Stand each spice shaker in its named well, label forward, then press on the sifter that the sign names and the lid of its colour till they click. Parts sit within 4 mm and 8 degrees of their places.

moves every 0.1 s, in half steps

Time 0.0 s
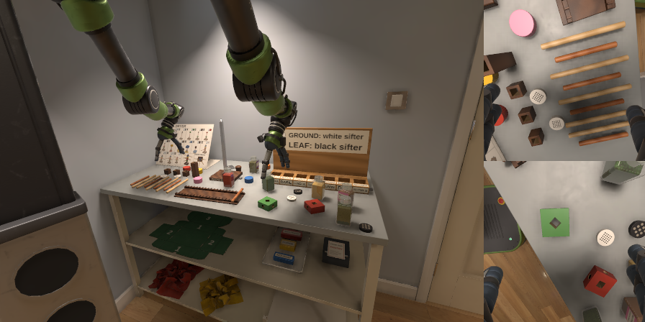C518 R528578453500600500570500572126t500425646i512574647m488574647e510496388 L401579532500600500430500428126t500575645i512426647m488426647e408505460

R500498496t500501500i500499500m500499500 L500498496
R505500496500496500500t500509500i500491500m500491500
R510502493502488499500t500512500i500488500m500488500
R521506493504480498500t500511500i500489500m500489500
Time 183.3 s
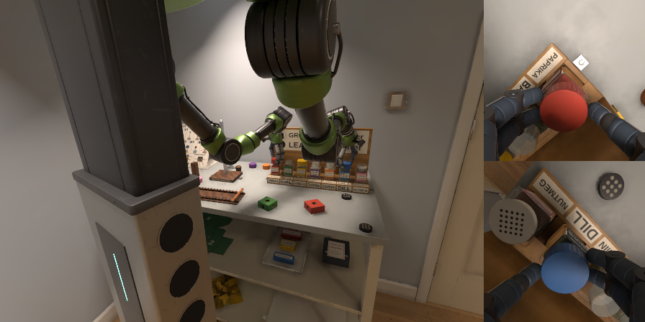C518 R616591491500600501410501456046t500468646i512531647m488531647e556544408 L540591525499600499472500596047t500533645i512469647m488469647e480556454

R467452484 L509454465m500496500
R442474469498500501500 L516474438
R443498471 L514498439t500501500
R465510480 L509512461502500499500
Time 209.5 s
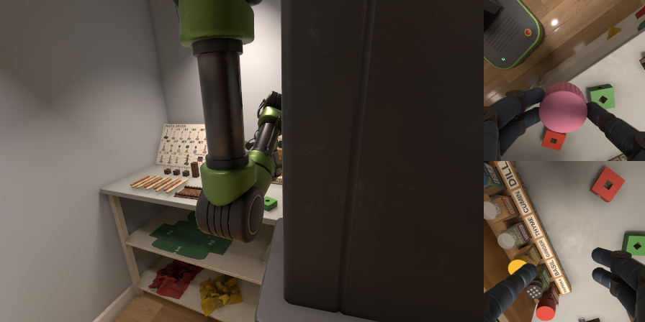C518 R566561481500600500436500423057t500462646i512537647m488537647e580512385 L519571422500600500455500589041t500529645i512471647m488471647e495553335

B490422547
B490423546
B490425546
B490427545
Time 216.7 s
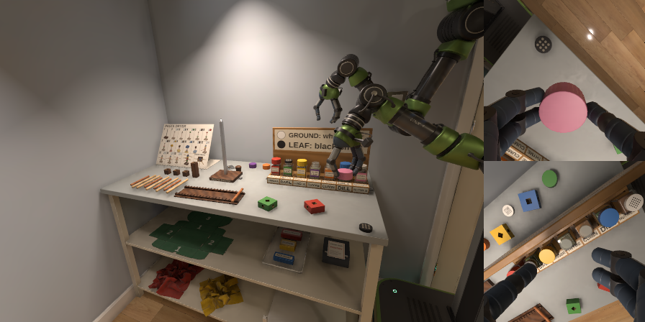C518 R599540510495600505560507420057t500462646i512537647m488537647e673547483 L580571418500600500403500475041t500529645i512471647m488471647e660553376

R593534601497502497500
R578560597497504497500
R563582588497504497500
R547606571497506497500
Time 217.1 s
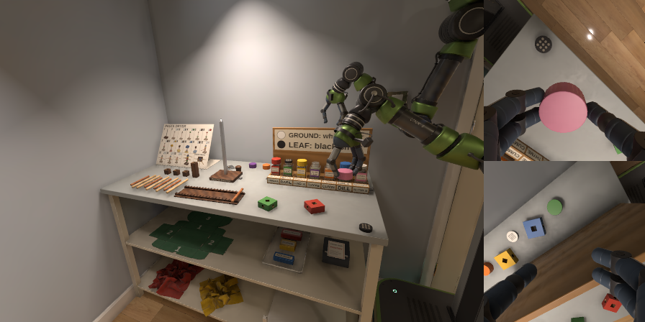C518 R612549526496600502559504419057t500462646i512537647m488537647e685550486 L580571418500600500403500475041t500529645i512471647m488471647e660553376

R534622557498506496500
R523632542499508498500
R516636532499506498500
R511638524499508498500
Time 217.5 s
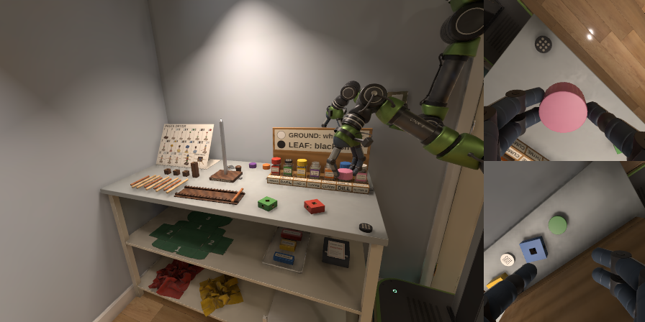C518 R617567534498600501556502417057t500462646i512537647m488537647e696552483 L580571418500600500403500475041t500529645i512471647m488471647e660553376

R506638519499508498500
R503632516
R502620514500506500500
R502602510
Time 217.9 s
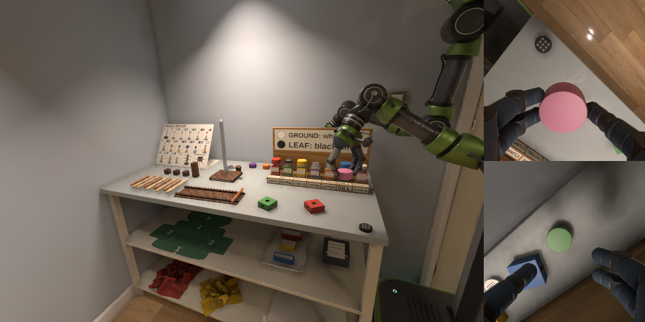C518 R617592538500600500553500415057t500462646i512537647m488537647e700553480 L580571418500600500403500475041t500529645i512471647m488471647e660553376

R501584508500504500500
R502562505500504500500
R502544504
R501524502
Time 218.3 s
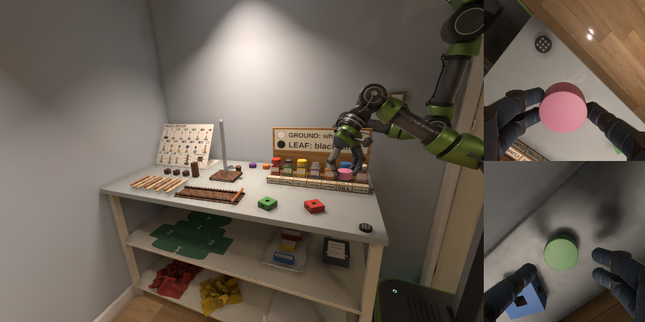C518 R618605539500600499551500414057t500462646i512537647m488537647e701553480 L580571418500600500403500475041t500529645i512471647m488471647e660553376

hold
R502502499
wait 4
R499498498
hold
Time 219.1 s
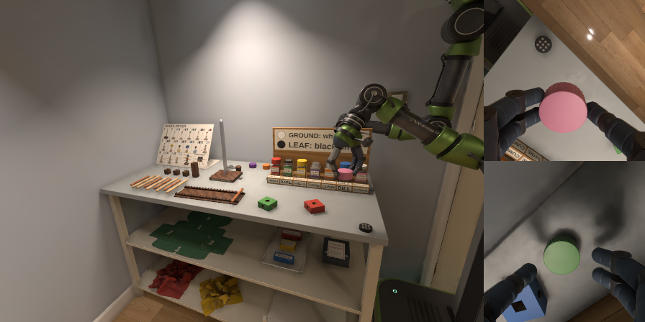C518 R618606540500600500551500414057t500462646i512537647m488537647e701553480 L580571418500600500403500475041t500529645i512471647m488471647e660553376

hold
R501500497
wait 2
R499518503502500499500
R498538505
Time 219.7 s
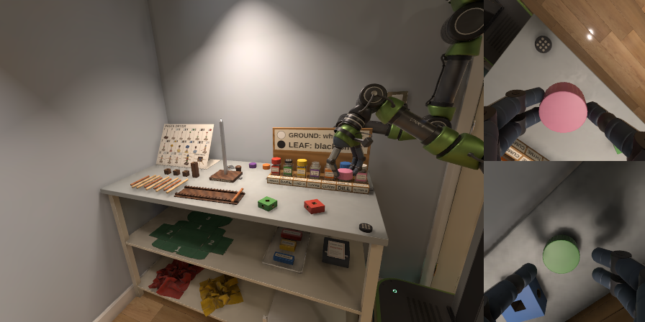C518 R617607539500600500551500414057t500462646i512537647m488537647e701553480 L580571418500600500403500475041t500529645i512471647m488471647e660553376

R498550505
R500546504t500504500i500495500m500495500
R501530502t500505500
R502516499t500505500i500494500m500494500
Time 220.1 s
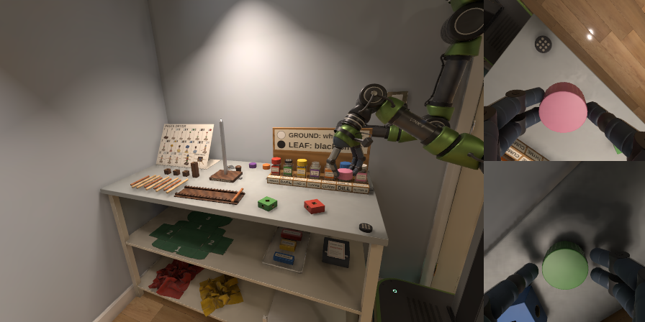C518 R617614540500600500551500414052t500465646i512534647m488534647e700553481 L580571418500600500403500475041t500529645i512471647m488471647e660553376

Rt500505500i500494500m500494500
Rt500505500i500494500m500494500
Rt500505500i500494500m500494500
Rt500502500i500494500m500494500
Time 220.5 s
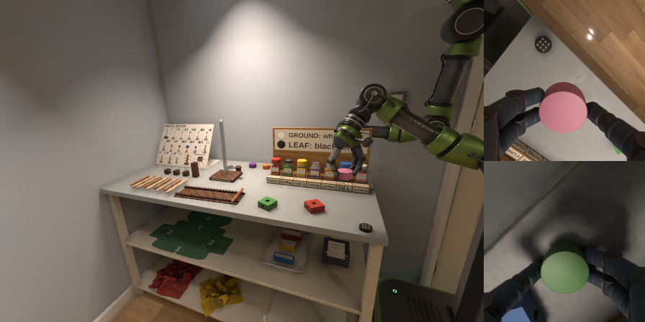C518 R617615540500600500551500414042t500469646i512529647m488529647e700553481 L580571418500600500403500475041t500529645i512471647m488471647e660553376

Rt500503499i500497499m500497499
Rt500507498i500496498m500496498
hold
R502498499i500495499m500495499
R502488499
R502476499
